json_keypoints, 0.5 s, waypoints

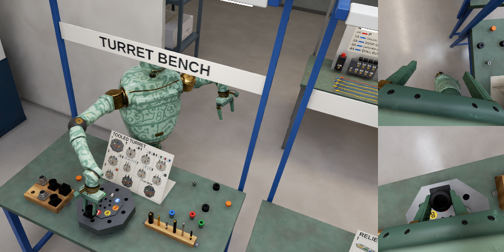R 537 -568 172, 16 -25 -96, -82 -58 1, 42. L 340 368 329, 31 11 -95, 30 -95 -1, 110. Base. Camera 1574 -718 1511, -65 43 -63, 50 86 7
{"right": {"points": [517.6, -538.0, 286.3, 562.5, -549.7, 171.4, 511.9, -585.3, 171.9]}, "left": {"points": [302.5, 354.7, 442.8, 359.0, 305.7, 328.7, 320.2, 429.7, 330.2]}, "base": [0.0, 0.0, 0.000]}

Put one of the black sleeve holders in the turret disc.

{"right": {"points": [516.7, -538.0, 284.1, 558.0, -552.8, 169.4, 515.8, -582.6, 169.7]}, "left": {"points": [301.4, 354.7, 443.1, 358.0, 305.6, 329.0, 319.1, 429.6, 330.4]}}
